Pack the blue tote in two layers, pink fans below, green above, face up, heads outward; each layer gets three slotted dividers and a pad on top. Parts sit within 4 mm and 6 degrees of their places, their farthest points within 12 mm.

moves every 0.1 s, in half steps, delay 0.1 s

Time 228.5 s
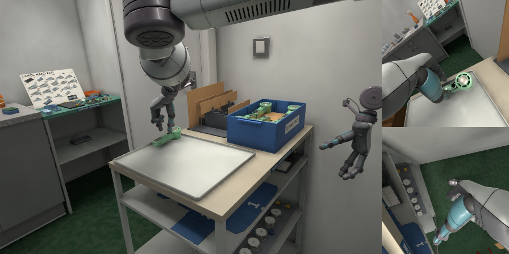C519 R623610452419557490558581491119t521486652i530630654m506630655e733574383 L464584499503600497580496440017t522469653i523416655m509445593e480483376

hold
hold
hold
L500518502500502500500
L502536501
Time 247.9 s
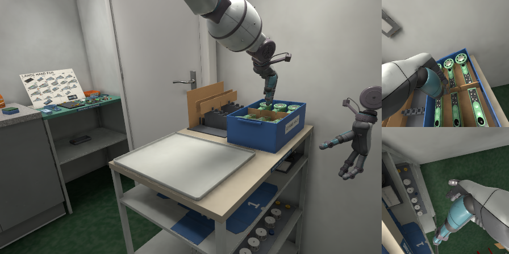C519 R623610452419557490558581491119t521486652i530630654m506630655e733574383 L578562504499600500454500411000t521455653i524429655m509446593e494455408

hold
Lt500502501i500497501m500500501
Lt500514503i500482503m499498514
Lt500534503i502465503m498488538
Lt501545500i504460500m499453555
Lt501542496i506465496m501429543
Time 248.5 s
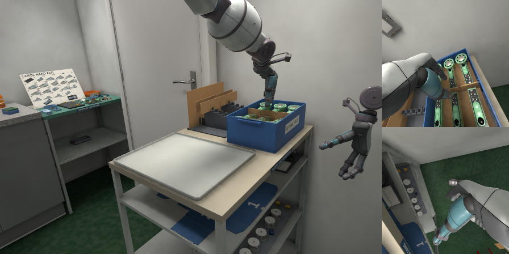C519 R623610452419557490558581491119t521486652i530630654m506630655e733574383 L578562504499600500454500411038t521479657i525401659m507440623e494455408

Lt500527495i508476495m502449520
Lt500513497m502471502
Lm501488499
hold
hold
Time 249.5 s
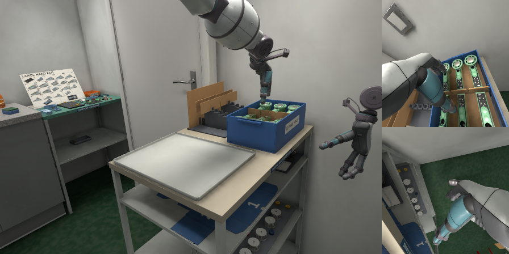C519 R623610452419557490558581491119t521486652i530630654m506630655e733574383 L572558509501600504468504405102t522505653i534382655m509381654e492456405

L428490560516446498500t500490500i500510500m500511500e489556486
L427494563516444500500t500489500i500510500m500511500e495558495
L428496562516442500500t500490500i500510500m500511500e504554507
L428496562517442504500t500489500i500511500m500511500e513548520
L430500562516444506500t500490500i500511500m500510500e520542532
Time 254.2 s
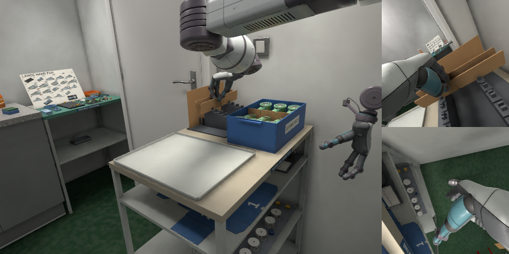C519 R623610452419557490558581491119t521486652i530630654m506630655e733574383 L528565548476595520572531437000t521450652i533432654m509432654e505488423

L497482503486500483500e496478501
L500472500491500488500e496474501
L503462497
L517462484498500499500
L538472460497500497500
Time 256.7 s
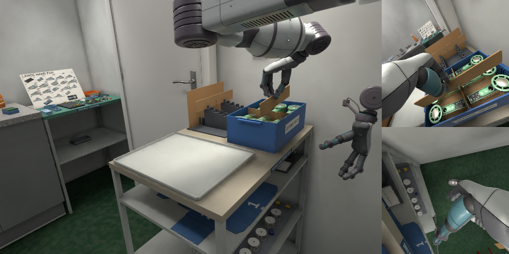C519 R623610452419557490558581491119t521486652i530630654m506630655e733574383 L580554493495599509575510434000t522450652i532433654m510433653e501486419

L504522501
L502518500500502502500
L498514499
L497508497
L500508500499500502500
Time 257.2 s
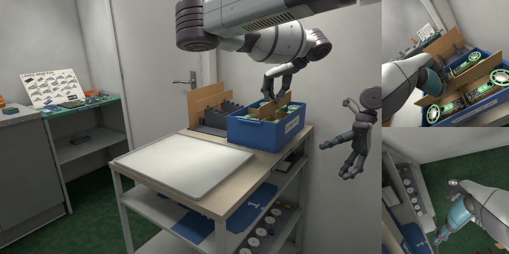C519 R623610452419557490558581491119t521486652i530630654m506630655e733574383 L580559493492599509572512432000t522450652i532433654m510433654e502488419

L503512503497500503500
L503510503497500503500
hold
hold
hold
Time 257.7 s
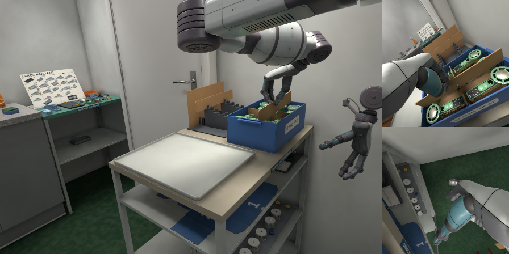C519 R623610452419557490558581491119t521486652i530630654m506630655e733574383 L580561493490599507572512432000t521450652i532433654m510433654e503489420

hold
L502490501
L502478501e499482504
L503472503
L500474502
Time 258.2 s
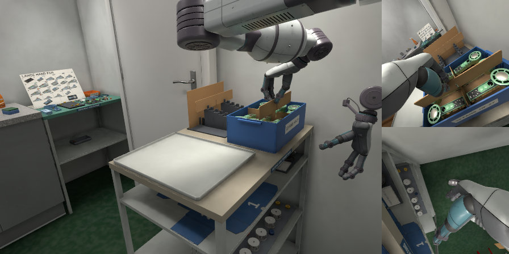C519 R623610452419557490558581491119t521486652i530630654m506630655e733574383 L580558493490599507572512432000t522450652i532433654m510433654e503487421

L500484500
hold
hold
hold
hold
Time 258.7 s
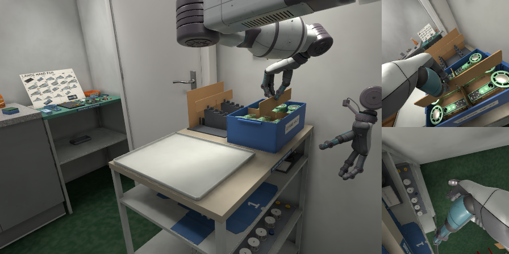C519 R623610452419557490558581491119t521486652i530630654m506630655e733574383 L580555493490599507572512432000t522450653i532433654m510433654e503485421

hold
hold
hold
hold
Lt503468486i498515494
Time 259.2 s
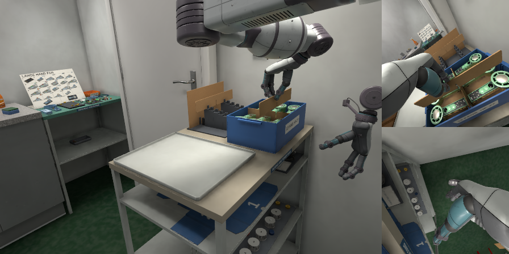C519 R623610452419557490558581491119t521486652i530630654m506630655e733574383 L580555493490599507572512432000t522450653i532433654m510433654e503485421

L500502498502500500500
L500508498505500497500
L500514498505500497500
L498518499
L498516500
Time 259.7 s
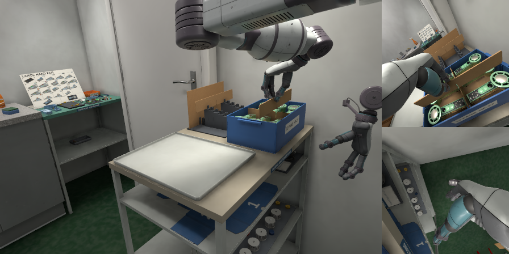C519 R623610452419557490558581491119t521486652i530630654m506630655e733574383 L580557493492599510572512432000t522450653i533433654m510433654e502487420

L498510499
L500508498499500502500
L500512502497500503500e509498510
L503512503497500503500
hold
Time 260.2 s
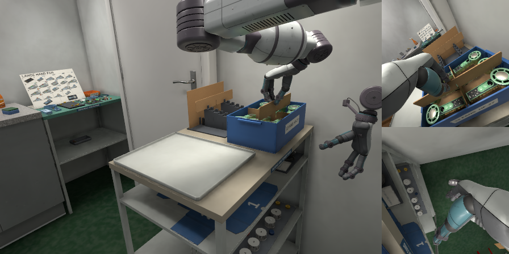C519 R623610452419557490558581491119t521486652i530630654m506630655e733574383 L580560493490599508572512432000t522450653i533432654m510433654e503488420

hold
hold
hold
hold
hold
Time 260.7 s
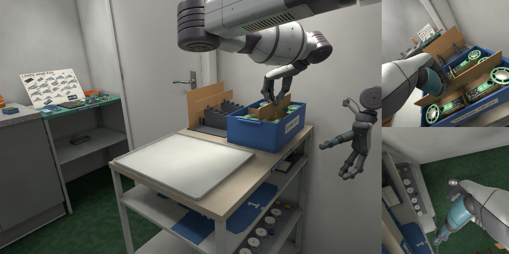C519 R623610452419557490558581491119t521486652i530630654m506630655e733574383 L580561493490599508572513432000t522450653i533433654m510433654e503488421

hold
L500512500500498498500
L500524500
L500532500
L500534500
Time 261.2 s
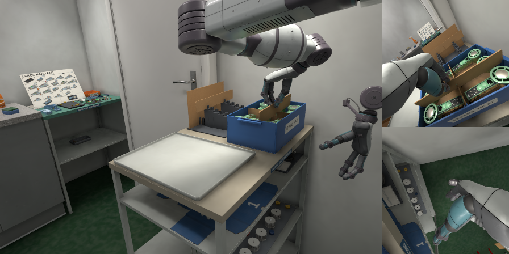C519 R623610452419557490558581491119t521486652i530630654m506630655e733574383 L580563493491599508573512433000t522450653i533433654m510433654e503490421

L500536500e504514499
L500534502e504512501
L500532500e504514499
L500532500e502518500
L500518500e502510500
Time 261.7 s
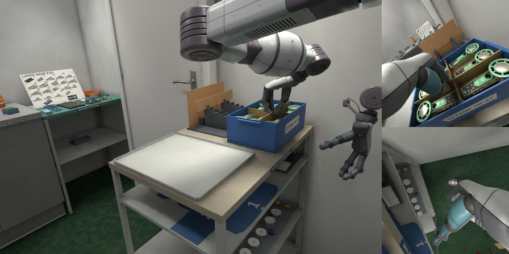C519 R623610452419557490558581491119t521486652i530630654m506630655e733574383 L580572493491599508573512432000t522450653i533433654m510433654e504494420

L500508500e500504500
hold
L500502500
hold
hold
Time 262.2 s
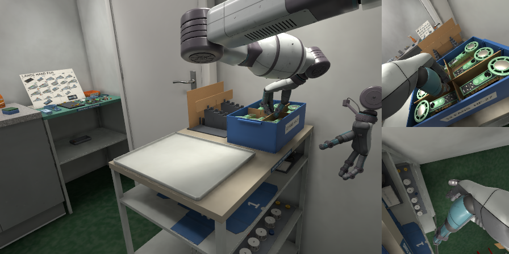C519 R623610452419557490558581491119t521486652i530630654m506630655e733574383 L580573493491599508573512432000t522450653i533433654m510433654e505495420

Lt503472488i498512495m498513494
Lt501488496i499505498m499505498
Lt500501500i499500500m501500500
Li500499500m500499500
hold
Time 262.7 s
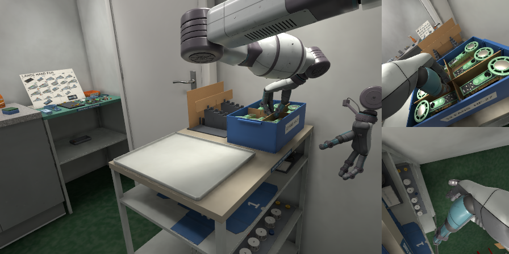C519 R623610452419557490558581491119t521486652i530630654m506630655e733574383 L580573493491599508573512432000t522452653i533431655m510432654e505495420

Lt500500499i500499500m500499500
Lt500502500i500498500m500498500
Lt500502500i500498500
hold
L500484500t500502500
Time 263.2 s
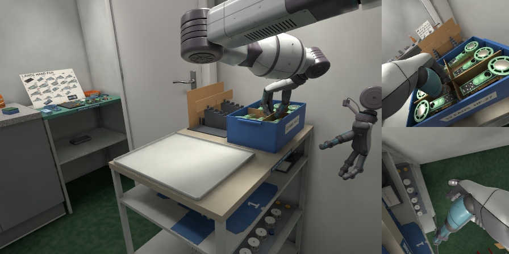C519 R623610452419557490558581491119t521486652i530630654m506630655e733574383 L580573493491599507573512432004t521454653i533429654m510430654e505496420

L500462500
L495440505m500499500e490464500
L489430513e487452499
L464438539e484454492
L437462564500498500500e482464484
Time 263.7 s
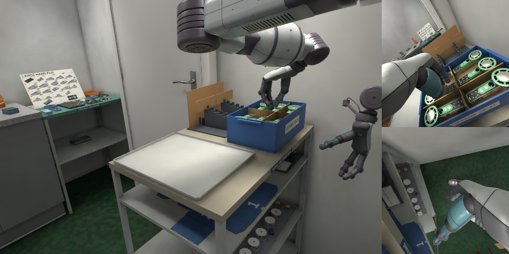C519 R623610452419557490558581491119t521486652i530630654m506630655e733574383 L578560496491599508573512432006t521456653i533429655m509429654e503489420

L419482581e481474482
L415488584502498500500e486478485
L416492586e489484490
L418494585e495488495
L417498583e498494500
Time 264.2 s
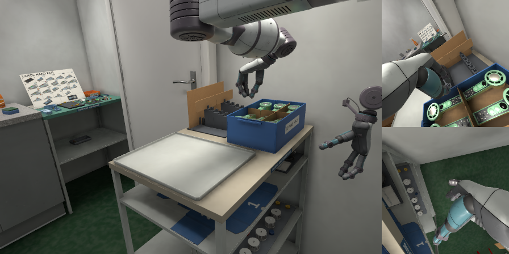C519 R623610452419557490558581491119t521486652i530630654m506630655e733574383 L557556517491599507574512433006t521456653i533429655m509428654e499481417

L415498584504498501500e503494505
L415502584e509498510
L416500586e512498516
L419502583e515502519
L425502575502498501500e518506523
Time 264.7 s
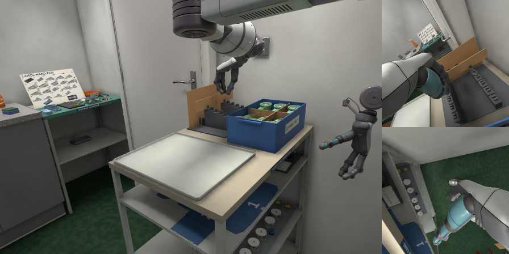C519 R623610452419557490558581491119t521486652i530630654m506630655e733574383 L535555540490599508574512434006t521456653i533429655m509428654e501480420

L439498562e517504521
L455500546e514504515
L474502527e508504508
Le502502501
L500502500502500501500
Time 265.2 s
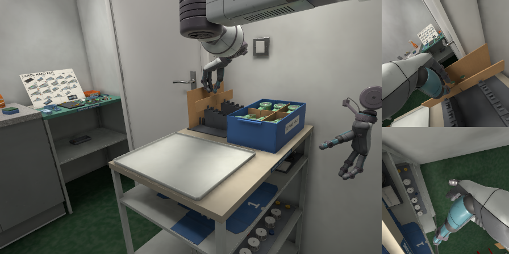C519 R623610452419557490558581491119t521486652i530630654m506630655e733574383 L522555553490599508575513435006t521456653i533429655m510428654e505480425

hold
hold
hold
hold
L502514501500502500500
L502526501
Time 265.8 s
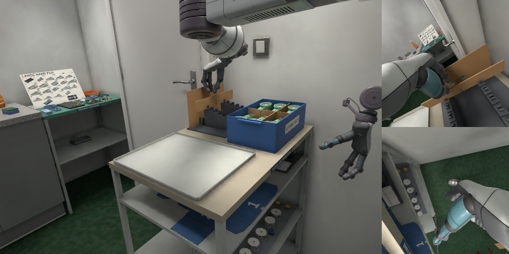C519 R623610452419557490558581491119t521486652i530630654m506630655e733574383 L522555553489599509575514435006t521456653i533429655m510428654e505481424

L500532500
L498526500
L500522500
L500516500
L500508500
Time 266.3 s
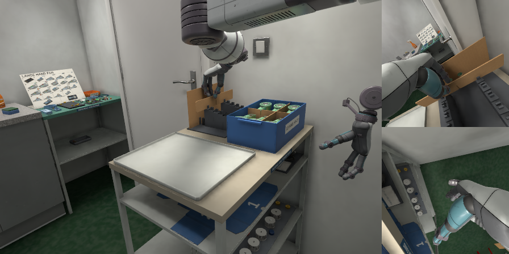C519 R623610452419557490558581491119t521486652i530630654m506630655e733574383 L522562553490599509574514435006t521456653i533429655m510428654e506485425

hold
hold
hold
Lt500497500i500503500m500503500
Lt500495500i500505500m500505500
Li500505500
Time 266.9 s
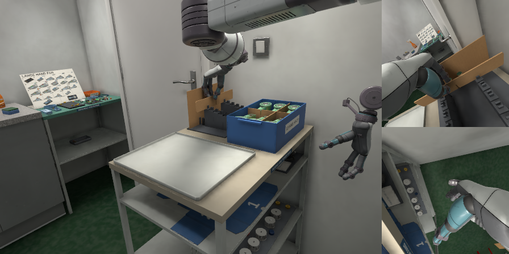C519 R623610452419557490558581491119t521486652i530630654m506630655e733574383 L522563553489599509574514435005t521455653i533429655m510429654e506486425

Lt500499500
Lt501488496i499505498m499505498
L500502500t503475490i497511495m498510494
Lt504466484i497515492m498515491
Lt505468485i497515493
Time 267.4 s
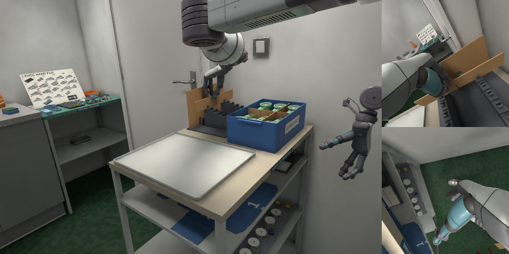C519 R623610452419557490558581491119t521486652i530630654m506630655e733574383 L522563553489599509574514435000t521451653i533433654m509433654e506486425

L500490500500500498500t505468485i497516493e498488500
L500474500497500497500m498515492e496480499
L503464495497500497500e493476496
L511466487497500497500
L528472471
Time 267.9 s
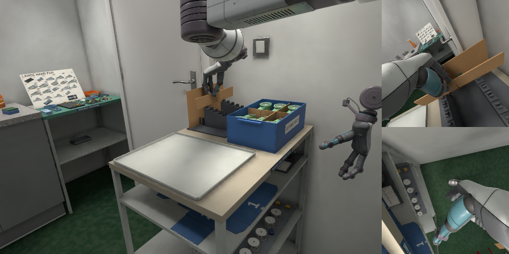C519 R623610452419557490558581491119t521486652i530630654m506630655e733574383 L523559553491599508575512435000t522450652i535434654m509433654e505482425

L548482450
L561490430500500498500e477490471
L572494421e477490473
L575494418500500498500e482496476
L579500415e485502481
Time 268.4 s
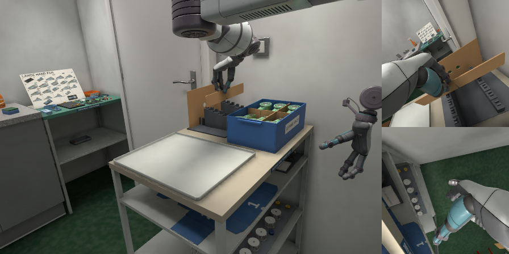C519 R623610452419557490558581491119t521486652i530630654m506630655e733574383 L536554538493599508575511434000t522450652i535434654m509433654e500479418

L577498418500500498500e490500484
L577502418e493506489
L576500420e497506495
L570502424498500499500e500508500
L559500437e502508501
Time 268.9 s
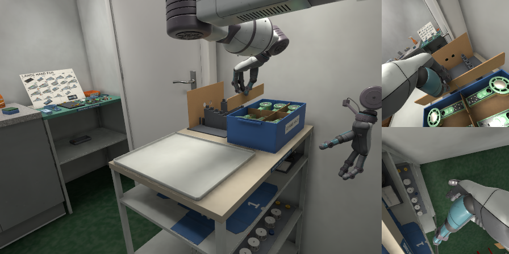C519 R623610452419557490558581491119t521486652i530630654m506630655e733574383 L557554516494599509575510434000t522450652i535434654m509433654e497481414

L546502450e503508503
L529502468e503504503
Le503502503
hold
hold
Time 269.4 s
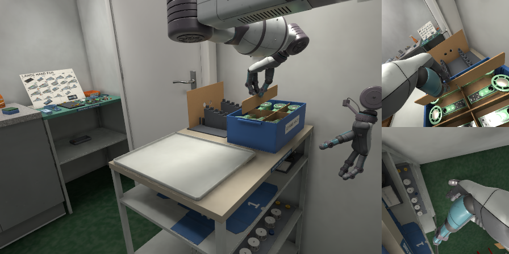C519 R623610452419557490558581491119t521486652i530630654m506630655e733574383 L567554504495599509575510434000t522450652i535434654m509433654e498482415

hold
hold
L502508500500498500500
L502518501500496502500
L502522501
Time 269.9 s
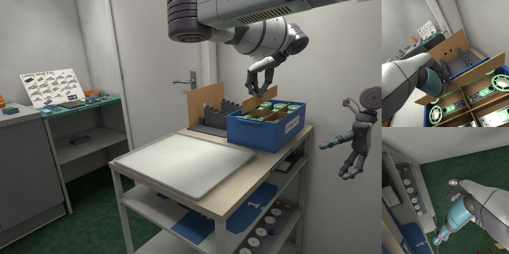C519 R623610452419557490558581491119t521486652i530630654m506630655e733574383 L567554505495600508575509435000t522450652i535434654m509433654e498483415

L502520501
L500514498
L497508497
L498508500499500502500
L503512503497500503500
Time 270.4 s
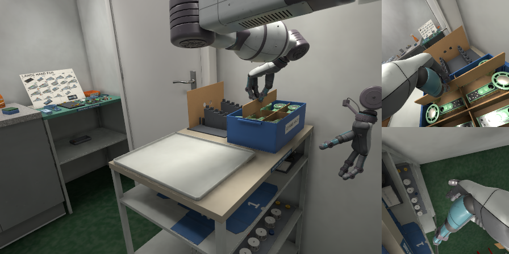C519 R623610452419557490558581491119t521486652i530630654m506630655e733574383 L567559504494599508576510436000t522450652i535434654m509433654e499486415

L505510503497500503500
hold
hold
hold
Li495517492
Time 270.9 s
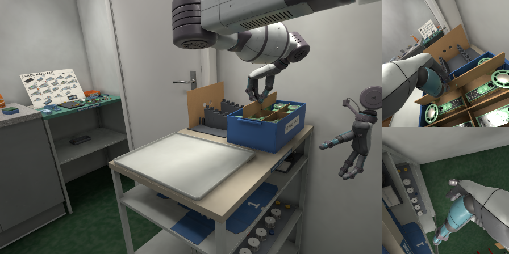C519 R623610452419557490558581491119t521486652i530630654m506630655e733574383 L567560505492599506576510435000t522450652i535434654m509433654e500486417

hold
hold
L498512500e500498502
L498524500498500500500
L500530500
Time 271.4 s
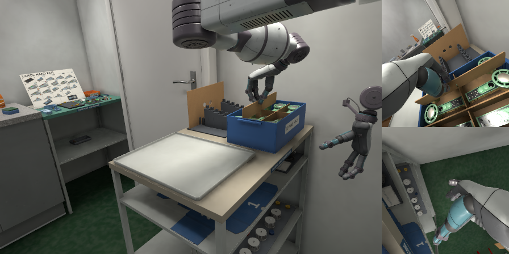C519 R623610452419557490558581491119t521486652i530630654m506630655e733574383 L567562505492599506576510436000t522450652i535434654m509433654e500486417

L500532500
L500536500
L500536500
L500532500e504514501
L500530500e504510501
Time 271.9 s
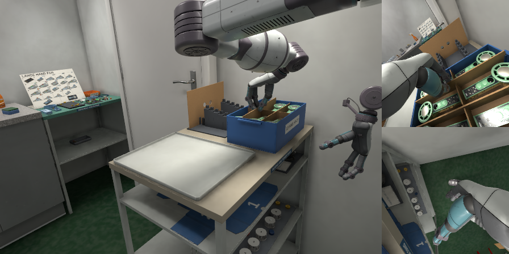C519 R623610452419557490558581491119t521486652i530630654m506630655e733574383 L567570505492599506576510436000t522450652i535434654m509433654e501491417

L500518500e502506501
Le500504500
L500504500
hold
hold
Lt503476490i495513495m499511494
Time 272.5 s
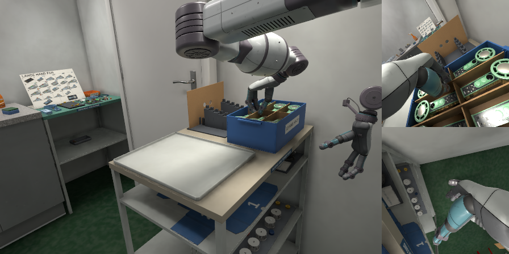C519 R623610452419557490558581491119t521486652i530630654m506630655e733574383 L567573505492599506576510436000t522450652i535434654m510433654e502492418

Lt501492497i498504498m500504498
Lt500501500i501500500m499500500
Li501500500m499500500
Li501500500m500499500
Lt500500499i500499500
Lt500501499i500498499m500498499
Lt500501500
L500496500t500501500
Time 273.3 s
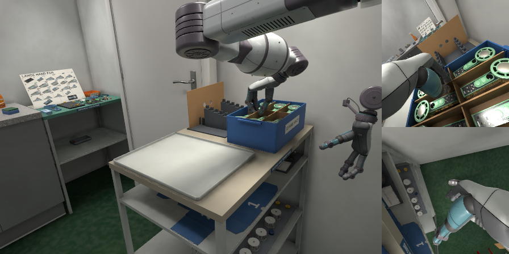C519 R623610452419557490558581491119t521486652i530630654m506630655e733574383 L567573505492599506576510435002t522453652i536431654m510430654e502492418

L500478500500500498500
L500458500499500496500i499499501m500500501
L499450502493500489500t500501501e487468491
L497454503488500484500i498499501m500500501e485468489
L497470503491500488500t500501501m500499500
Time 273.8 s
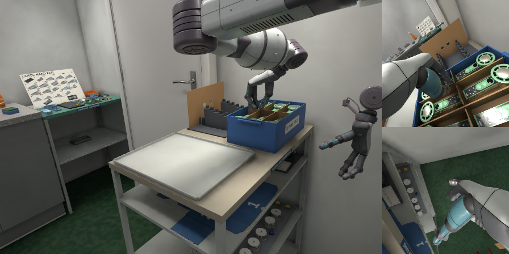C519 R623610452419557490558581491119t521486652i530630654m506630655e733574383 L567566505495600504576506435004t522454652i535429654m509429654e500489416

L498490500
L500498500
hold
hold
hold
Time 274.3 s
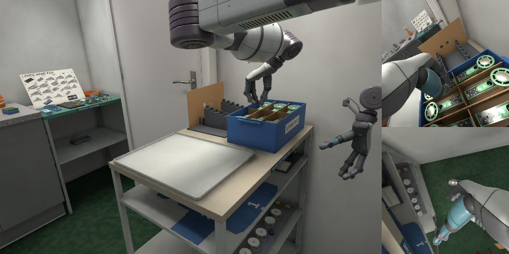C519 R623610452419557490558581491119t521486652i530630654m506630655e733574383 L567562505501600500576499435006t521455653i534429655m509428654e499486415

Lt500502500i500497501m500501500
Lt499514503i499483504m498508493
Lt499534503i498464503m498520470
Lt500548499i491453498m499517451
Lt501542496i491461495m501506453
Lt501526496i493478495m501499474
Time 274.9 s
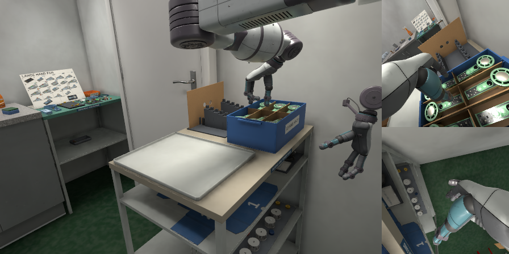C519 R623610452419557490558581491119t521486652i530630654m506630655e733574383 L567562505501600500576499435047t521488656i531392658m507448622e499486415

Li495492497
Li497498499m500499496
hold
L500490500t500496501i500503501
L499472502t500493501i500507502
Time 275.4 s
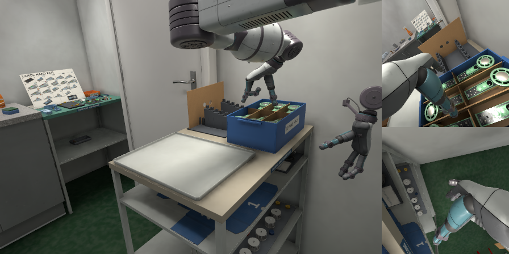C519 R623610452419557490558581491119t521486652i530630654m506630655e733574383 L567562505501600500576499435084t521513652i522370653m508446594e499486415

L489456515502498501500t500490501i500509502
L473446533502496501500t500490500i500510501e499466502
L457450551503494503500t500490500i500510500e499464506
L444458569505492503500t500490500i500510500e505472511
L438474576505492503500t500489500i500510500e508484515
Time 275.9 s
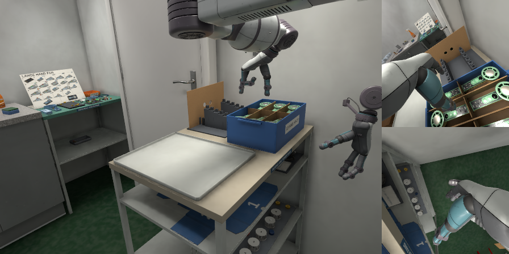C519 R623610452419557490558581491119t521486652i530630654m506630655e733574383 L561550511499600502578502437063t522499653i522385655m508446593e498479416

L433476582507490504500t500489500i500510500e510486518
L431486582508490506500t500489500i500510500e515494521
L433494582508490506500t500490500i500510500e518498524
L433494582508492506500t500491500i500510500e523498525
L433500582508492506500t499491500i500511500e525502529
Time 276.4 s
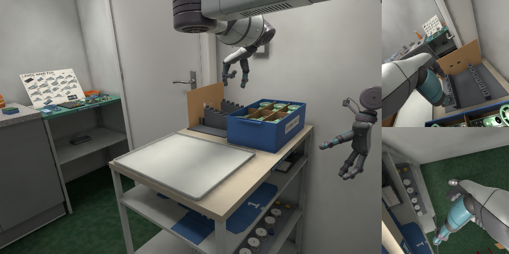C519 R623610452419557490558581491119t521486652i530630654m506630655e733574383 L544545533495600506583507445038t522482653i522401655m508446593e502477421

L431500582508490506500t500491500i501511500e529502534
L431504582506490507500t500491500i501511500e534508537
L435500579508492506500t500490500i501511500e536508539
L441498574508492506500t500490500i501511500e537506536
L451504561506494507500t500489500i501507500e535508535
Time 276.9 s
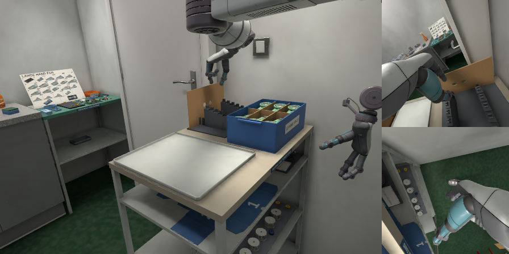C519 R623610452419557490558581491119t521486652i530630654m506630655e733574383 L525545556490599510587514452016t521469653i523418655m508446593e510477431

L462504548505496505500t500490500i501506500e529508528
L476500530505496503500t500497499i501506499m500500499
L488500511t501487496i502518495m500500497
Lt500498500i500501500m501500500
L500502498t501493498i501505498m500500499
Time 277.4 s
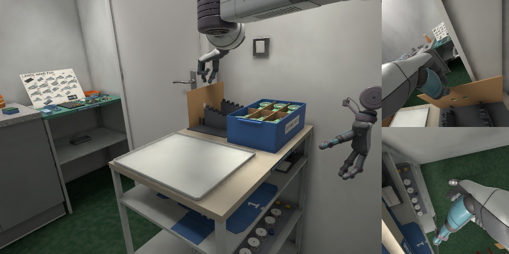C519 R623610452419557490558581491119t521486652i530630654m506630655e733574383 L516545567487598512588517456000t522455652i525433654m508446592e517479437

Lt500504501i499494501m500500502
Lt499503501i499495501
hold
hold
L500514502
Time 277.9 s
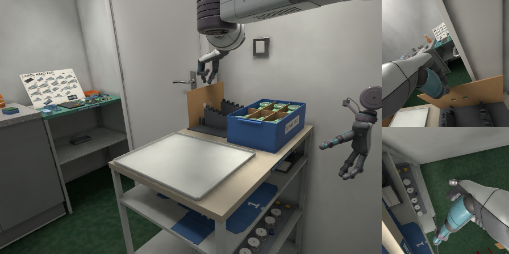C519 R623610452419557490558581491119t521486652i530630654m506630655e733574383 L516545567486598512588518456000t521455653i524429655m508446593e517479437

L500526502
L500532502
L499524502500502502500
L500524500
L500524498500500500500
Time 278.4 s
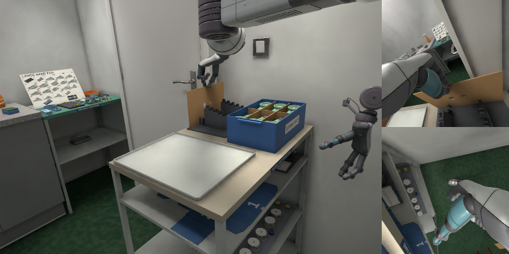C519 R623610452419557490558581491119t521486652i530630654m506630655e733574383 L516551567486598512588518456000t521456653i524428655m508446593e518482437

L500514500
hold
hold
hold
Lt500498500
Lt500495500i500504500
